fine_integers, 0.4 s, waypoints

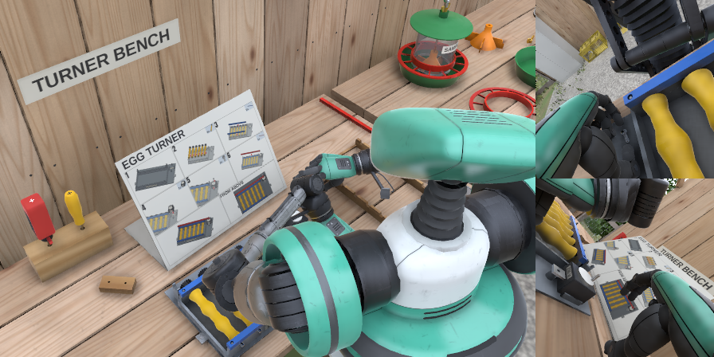R 533 -62 65, 34 58 -74, -3 80 60, 69, tips 15 5 124, 24 89 126, 6 88 125, -10 41 66, -21 39 60. L 318 -38 4, -4 -3 -100, 89 45 -5, 17, tips 17 -24 106, 17 -69 108, 6 -43 74, -10 -40 66, -22 -39 59. Base. Camera -401 447 1123, 66 -28 -70, -38 -93 1
53269,-6191,6527,1085,26544,9026,6861,1521,480,12444,2407,8856,12571,649,8827,12538,-978,4055,6646,-2142,3864,5951,31788,-3835,418,-16464,-26602,733,1716,1679,-2415,10643,1723,-6917,10800,615,-4345,7430,-989,-4049,6555,-2161,-3901,5950,0,0,0

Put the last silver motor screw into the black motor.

53288,-6234,6510,1086,26543,9032,6874,1526,488,12446,2406,8873,12570,647,8844,12540,-980,4059,6651,-2120,3858,5951,31824,-3929,-321,-16458,-26595,721,1727,1680,-2392,10714,1725,-6923,10796,613,-4346,7441,-996,-4058,6506,-2145,-3896,5899,3,8,-3
